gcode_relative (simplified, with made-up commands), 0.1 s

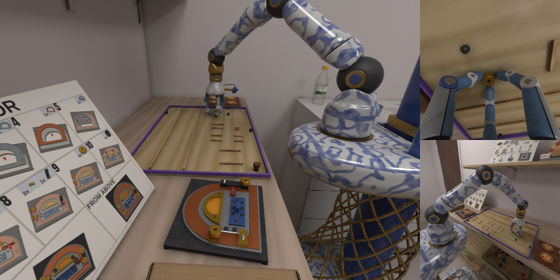R 484 -331 25, 0 1 -100, 69 72 1, 30, tips 0 -23 146, 20 11 147, -20 11 146. Base. Camera 451 669 348, 5 -90 -42, -100 -6 1

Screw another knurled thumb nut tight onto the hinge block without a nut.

G91 G1 X0.1 Y0.0 Z-0.6 A0.0 B0.0 C0.0 S29.9
